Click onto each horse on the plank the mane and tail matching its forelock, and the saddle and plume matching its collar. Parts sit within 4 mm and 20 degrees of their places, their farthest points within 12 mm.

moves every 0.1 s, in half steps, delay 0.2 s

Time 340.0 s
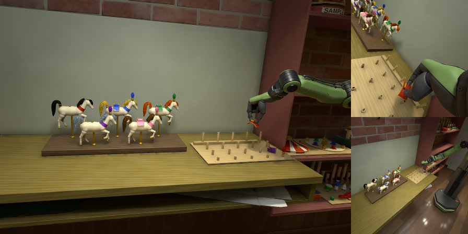C514 R588562513499599513439489579004t516534624i516560625m507545563r490543556e676528501

R484432519500514503500
R491458512500508503500
hold
R500496503
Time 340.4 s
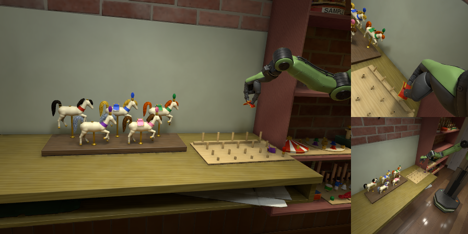C514 R583544518500599514451488586004t516534624i516560625m507545563r490543556e666521501

hold
hold
hold
B504500499
B511500499
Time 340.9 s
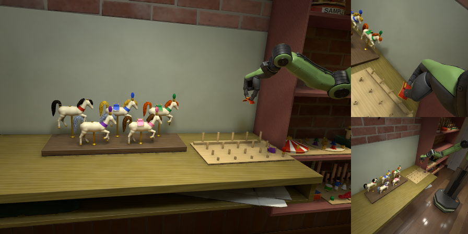C514 R583541519500599514452488587004t516534624i516560625m507545563r490543556e665520502

R499500498 B518500500
B523500500
B528500500
B534500500
